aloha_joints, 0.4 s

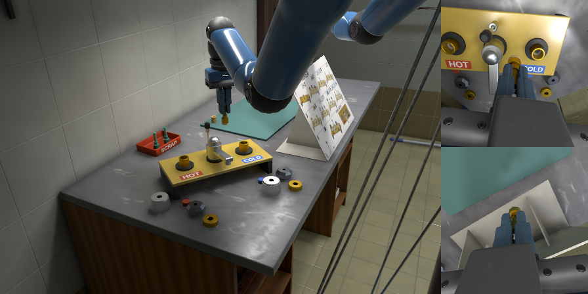R joints 23 44 60 3 -96 -22, 660 -445 236, 15 -1 -99, 0 -100 1, 7. L joints -22 31 79 0 -110 -1, 570 19 208, 0 0 -100, -39 -92 0, 7. Torso joints 786. Base. Camera -222 674 601, 70 -56 -45, -64 -76 -5
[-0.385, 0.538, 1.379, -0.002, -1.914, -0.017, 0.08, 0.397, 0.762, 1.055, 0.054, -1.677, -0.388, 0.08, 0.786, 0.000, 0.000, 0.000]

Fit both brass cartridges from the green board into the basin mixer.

[-0.389, 0.541, 1.374, -0.004, -1.913, -0.014, 0.00, 0.401, 0.766, 1.045, 0.056, -1.673, -0.391, 0.00, 0.786, -0.011, 0.037, -0.020]
